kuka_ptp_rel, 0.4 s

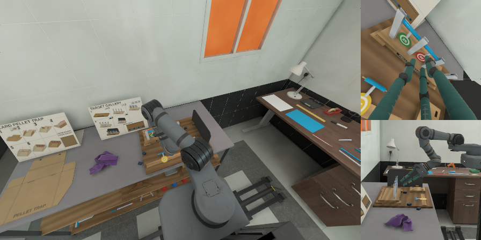R joints 0 -25 72 146 54 -108 139, 606 73 134, 80 0 -60, 60 1 80, 31. Torso joints 885. Base. Camera 15 142 919, 64 -23 -73, -34 -94 0

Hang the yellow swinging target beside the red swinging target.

PTP_REL {A1 2.86, A2 -3.55, A3 -16.55, A4 -3.76, A5 -22.03, A6 51.34, A7 -22.16}
